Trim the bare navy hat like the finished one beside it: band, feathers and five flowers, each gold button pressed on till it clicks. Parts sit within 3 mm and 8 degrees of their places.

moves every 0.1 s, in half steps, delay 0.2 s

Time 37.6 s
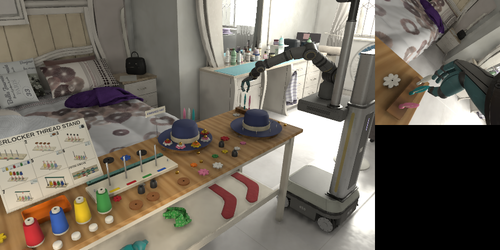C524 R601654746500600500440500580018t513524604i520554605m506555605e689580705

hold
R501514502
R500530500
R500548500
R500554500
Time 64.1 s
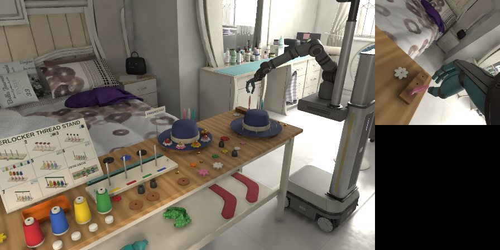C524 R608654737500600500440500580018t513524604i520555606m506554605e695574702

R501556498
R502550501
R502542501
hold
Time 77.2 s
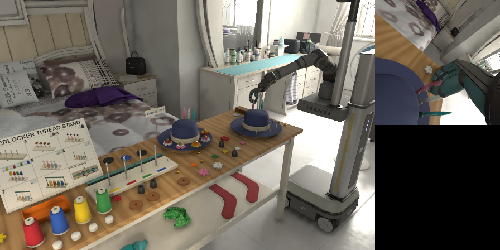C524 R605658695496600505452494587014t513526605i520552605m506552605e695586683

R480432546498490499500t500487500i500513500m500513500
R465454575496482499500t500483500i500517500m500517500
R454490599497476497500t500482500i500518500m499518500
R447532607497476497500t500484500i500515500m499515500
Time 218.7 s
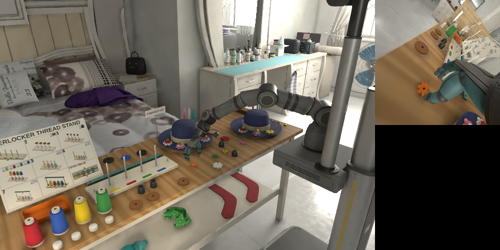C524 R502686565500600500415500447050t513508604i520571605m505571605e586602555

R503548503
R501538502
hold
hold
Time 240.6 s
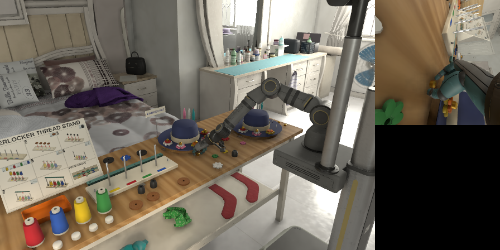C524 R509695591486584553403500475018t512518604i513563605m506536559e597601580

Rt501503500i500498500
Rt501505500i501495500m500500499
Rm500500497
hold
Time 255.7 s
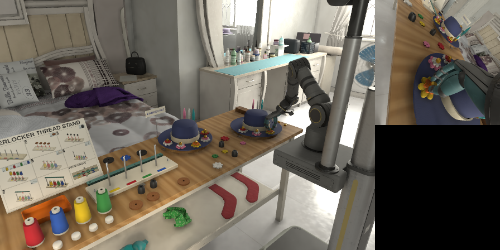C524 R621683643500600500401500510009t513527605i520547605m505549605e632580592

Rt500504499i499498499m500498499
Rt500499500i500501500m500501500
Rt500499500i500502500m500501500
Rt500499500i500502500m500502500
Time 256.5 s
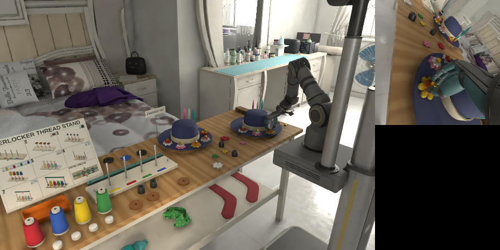C524 R621683643500600500401500510017t513523605i520552605m505553605e632580592

hold
hold
R500496500m501500500
R500488500
R500476500
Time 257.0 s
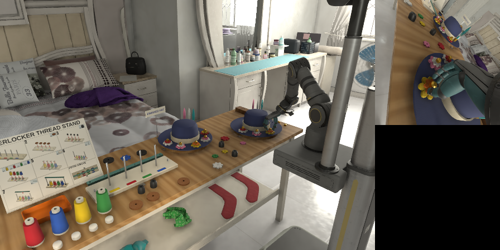C524 R621683643500600500401500510023t513521605i520557605m505556605e632580592

R500464500
R500456500
R500456500
R502466501
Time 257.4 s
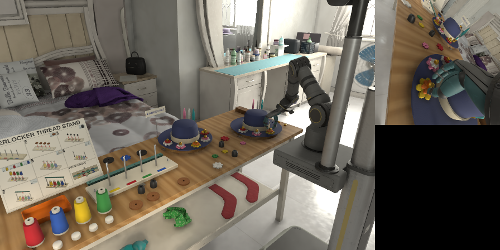C524 R621679643500600500401500510022t513521605i520557605m506556605e632577590

hold
R500492500
hold
hold
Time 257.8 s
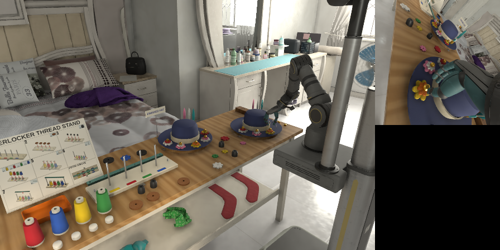C524 R621675643500600500401500510022t513521605i520557605m506556605e633575588

R483490489500504500500t500499500i500502500m500502500
R463482476500512500500t500493500i500507500m500508500
R432482457500522500500t500488500i500513500m500513500
R408488439500532500500t500483500i500516500m500517500
R389496425500538500500t500483500i500516500m500516500
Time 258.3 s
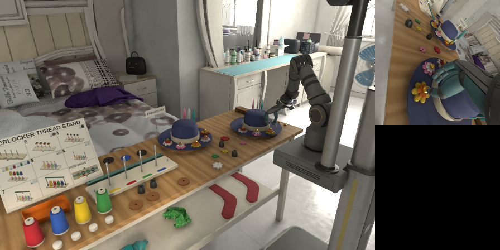C524 R618673641500600500401500513030t513518605i520561605m506561606e632572584

R378500418500540500500
R376504411500542500500t500494499
R377504409500542500500
R380504406500544500500
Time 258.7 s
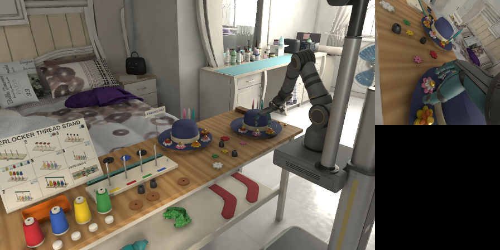C524 R601672630499600501405499532065t513500605i520578606m506578606e629565573

R381504404498544499500t500499500
R384506399498544499500
R387506397498544499500
R396508396498542499500
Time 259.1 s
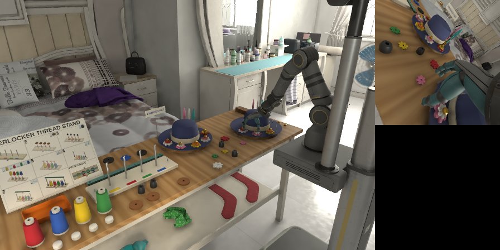C524 R582673616499600501415499553067t512499604i520579606m506579606e626562563

R401506399498540499500
R401504397500540500500
R396502394499542502500
R394500387501542502500
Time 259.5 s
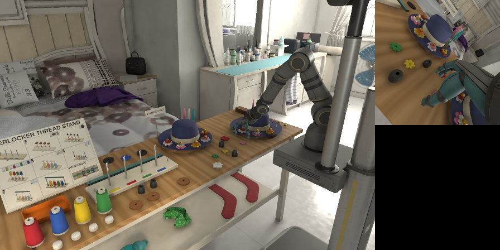C524 R566674601501600500429501571068t512499605i520579606m506579606e614564547

R391500382501542502500
R394500379501542502500
R397502375501542502500
R408514383501540502500
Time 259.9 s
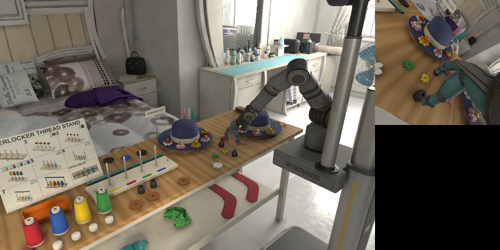C524 R550675584501600500447501585068t512499605i520579606m506579606e606575521

R421532395502534501500
R443548425500526500500
R466554454
R484546478
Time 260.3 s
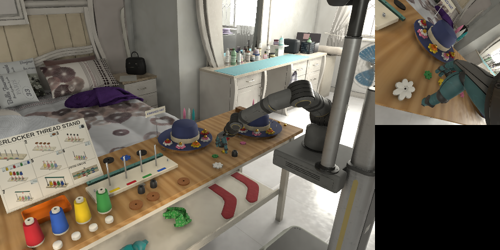C524 R536677566500600500466500594068t512499605i520579606m506579606e603591505

hold
hold
hold
hold
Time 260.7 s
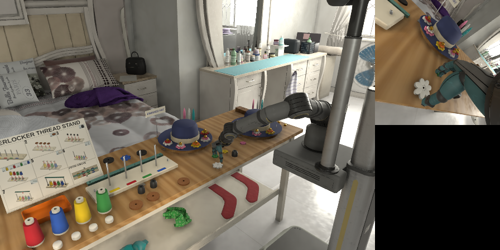C524 R533684562500600500471500596068t512499605i520579606m506579606e601596504

hold
hold
hold
R503498505
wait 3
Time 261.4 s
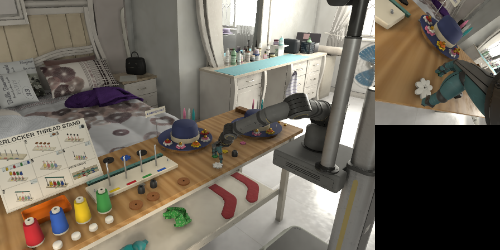C524 R533684562500600500470500596068t512499605i520579606m506579606e601596504

hold
R499514502500502500500
R499530502
R498546501
R500554500500502500500
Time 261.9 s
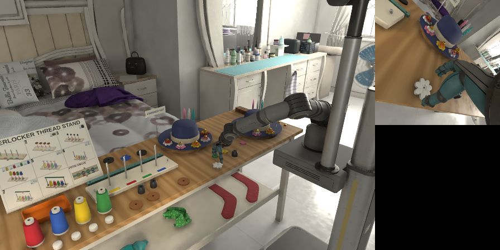C524 R533685562500600500471500596068t512499605i520579606m506579606e600597504

R500550500
R500540500
R501524502
hold
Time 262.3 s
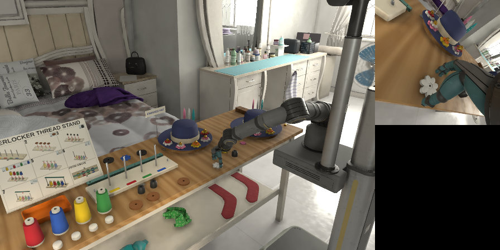C524 R533693562500600500472500596068t512499605i520579606m506579606e598602504

R501504502
hold
hold
Rm499501500
Rt500502500i500498500m499498500
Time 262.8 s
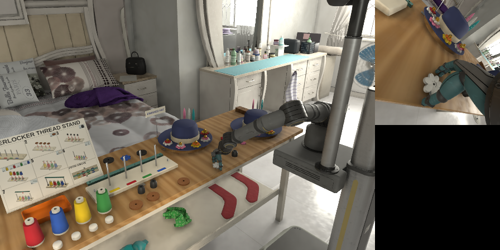C524 R533695562500600500472500596068t512499605i520579606m506579605e598603504

Rt500508500i500492500m500492500
Rt500511500i500489500m500488500
Rt500511500i500489500m500488500
Rt500511500i500490500m500489500
Rt500501500i499500500m500499500
Rt501507500i499499500m500498500
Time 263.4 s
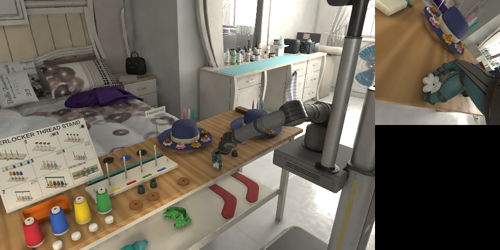C524 R533695562500600501472500596051t513506605i520569606m506571606e598603504

Rt501513499i499497499m500496498
Rt501515499i500494499m500494499
Ri500493500m500492499
R499500502t500514499i500492500
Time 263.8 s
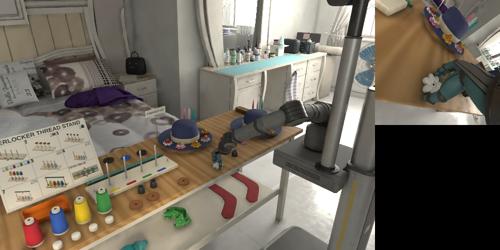C524 R533695562500600500472500596050t513507605i520569605m506571605e598603504

hold
Ri499493499
hold
hold
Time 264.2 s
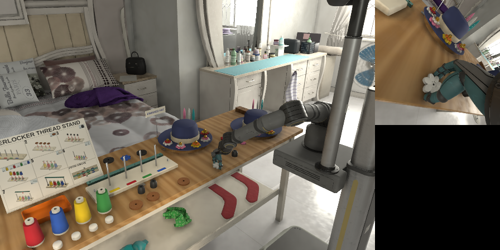C524 R533695562500600500472500596049t513507605i520568606m506570605e598603504

R501478502
R507456506499502502500
R523432521499508502500
R542422540499514502500
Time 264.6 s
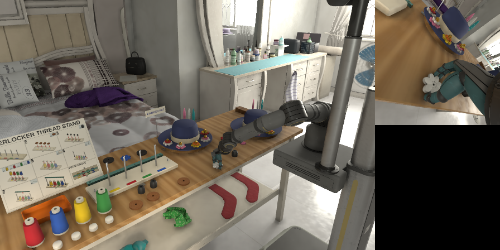C524 R533693562500600500472500596049t512507605i520568605m506570605e599602504

R566432566500522500500
R586448582498526499500
R600462597499532498500
R608470601500532500500
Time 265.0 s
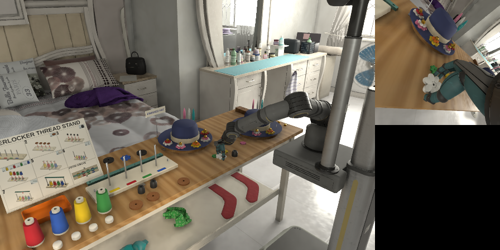C524 R543682572499600500483500599049t512507605i520568605m506570605e602593505

R609472602501534498500
R609474602500534500500
R608472601501534498500
R608474601500534500500
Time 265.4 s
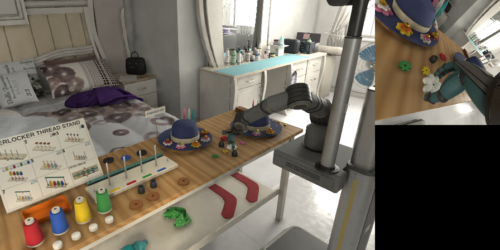C524 R557678585499600500498500600049t512507605i520568605m506570605e603587510

R608472601501534498500
R608474601500534500500
R608472601500534500500
R609474602500534500500
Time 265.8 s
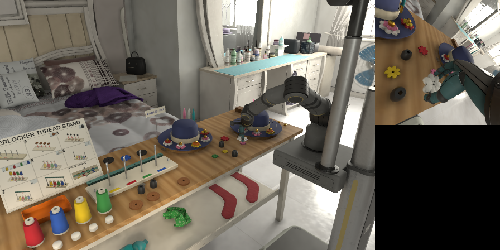C524 R573674601500600500516500599049t512507605i520568605m506570605e601582517

R609472602500534500500
R609474602501534498500
R608472601501534498500
R608474601501534498500
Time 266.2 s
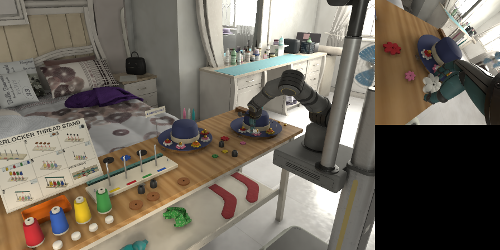C524 R590669616499600500534501594049t512507605i520568605m506570605e600579528

R608472601500534500500
R608474601500534500500
R608472601500534500500
R608474601500534500500
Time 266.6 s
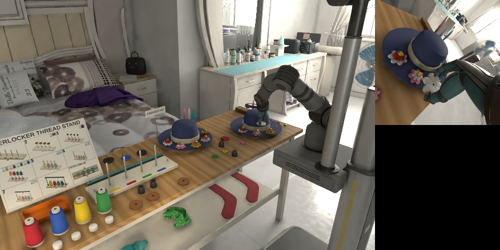C524 R608665634500600499552501585049t512507605i520568605m506570605e599577541

R609480602500534500500
R608490601500534500500
R603506596502532501500
R592522584502528499500
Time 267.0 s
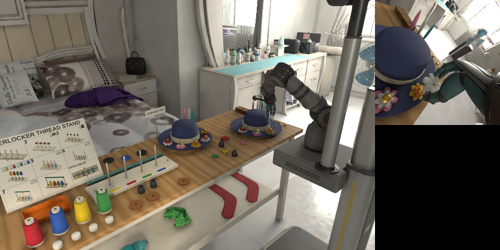C524 R623662647500600499565501576049t512507605i520568605m506570605e599579557

R569534562502520499500
R546540543500514500500
R524530524
R511518512
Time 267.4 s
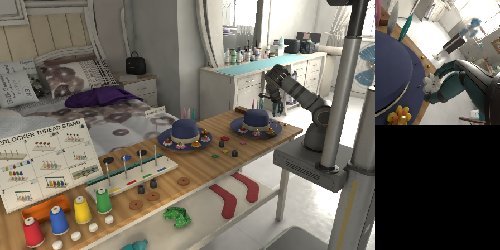C524 R635666659500600500575500567049t512507605i520568605m506570605e601585571

hold
hold
hold
hold
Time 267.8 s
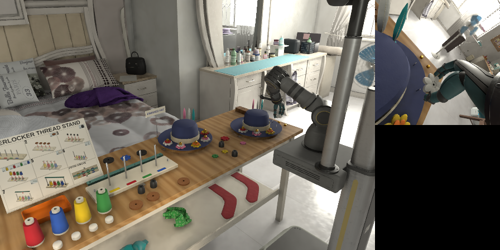C524 R636668660500600499576501566049t512507605i520568605m506570605e601586573

R500500500
hold
R501500498
hold
hold
R500500500
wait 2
R499516502
R499534504
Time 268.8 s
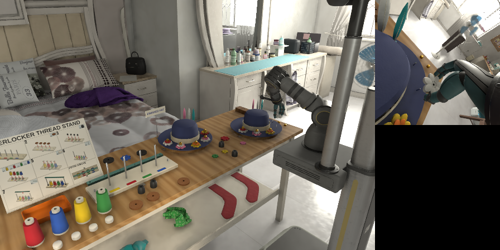C524 R636669660500600499576501566049t512507605i520568605m506570605e601586573

R499552504
R499558504
R499554502
R500542500
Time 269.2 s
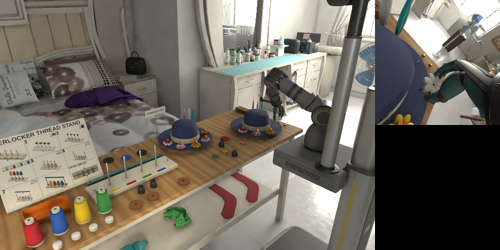C524 R636675660500600499576501566049t512507605i520568605m506570605e600590575

R500528500
hold
hold
hold
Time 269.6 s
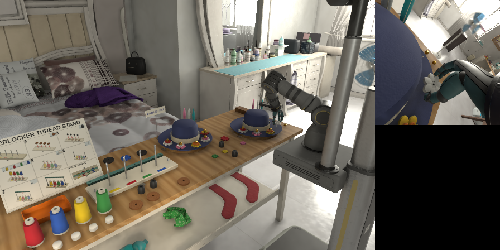C524 R636680660500600499576501566049t512507605i520568605m506570605e599592577

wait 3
R502502501
R502506501
R502510501
R499512502
R499514502
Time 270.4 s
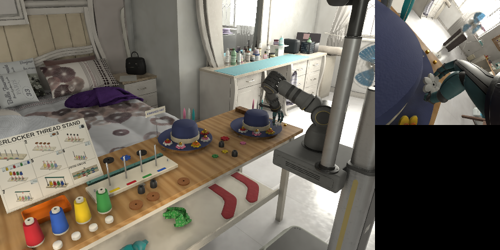C524 R636681660500600499576501566049t512507605i520568605m506570605e599593577

R499514502
R500516500
R502516501
R502516501
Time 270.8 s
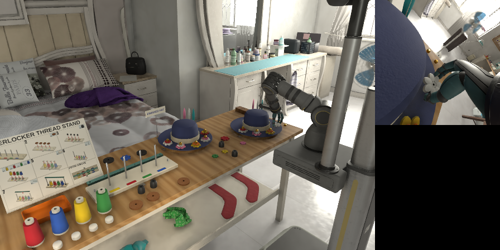C524 R636683660500600499575501566049t512507605i520568605m506570605e599594578

R502514501
R500514500
R500514500i501494500m499492499
R500514500
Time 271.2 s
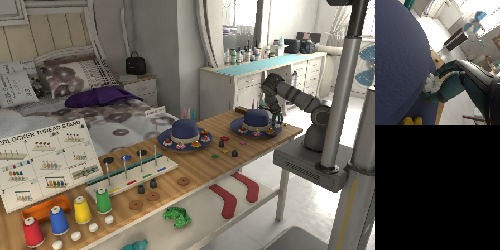C524 R636686660500600499576501566049t512507605i520568605m506570605e599596579

hold
R500506500
hold
hold
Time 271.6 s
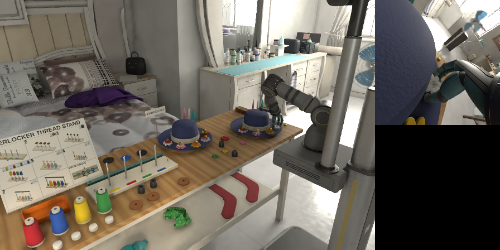C524 R636688660500600499576501565049t512507605i521568606m505570605e599597579

Rt500507500i499497500m500496500
R500500500500500500500t500499500i500499500m500499500
Ri500501500m500501500
Rt500499500i500502500m500502500
Rt500499500i500503500m500503500
Rt500498500i500503500m500504500
